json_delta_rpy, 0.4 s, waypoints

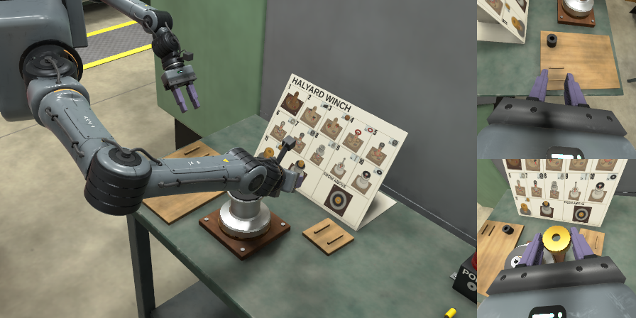R 557 -317 199, 55 60 -58, 74 -68 1, 54. L 404 138 157, 22 -68 -70, -95 -31 0, 34. Base. Camera 121 -1312 1050, 24 77 -60, 96 -27 3

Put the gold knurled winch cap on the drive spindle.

{"right": {"position": {"x": -63.3, "y": 33.5, "z": 15.0}, "rotation": {"roll": 0.3, "pitch": -0.1, "yaw": 17.1}, "grip": 0.47}, "left": {"position": {"x": -0.2, "y": 0.6, "z": 0.2}, "rotation": {"roll": -0.2, "pitch": -0.2, "yaw": 0.1}}, "base": {"forward": -0.3, "left": -0.2, "turn_left": 0.0}}
